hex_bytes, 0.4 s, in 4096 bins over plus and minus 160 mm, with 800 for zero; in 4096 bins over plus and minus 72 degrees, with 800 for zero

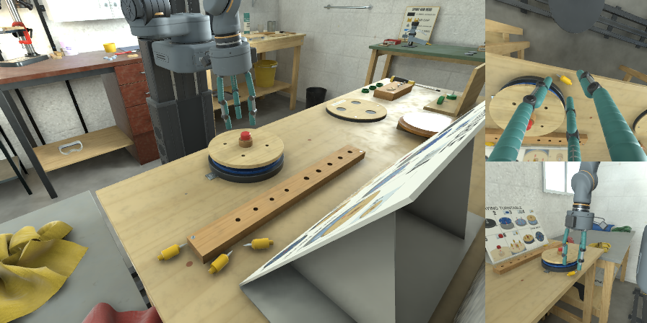R -16 295 685, 10 99 2, -10 -1 100, 62. Base. Camera 1213, -1 54 84, 100 3 0

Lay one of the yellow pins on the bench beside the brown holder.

81979B8B07F4804810BA7800800800
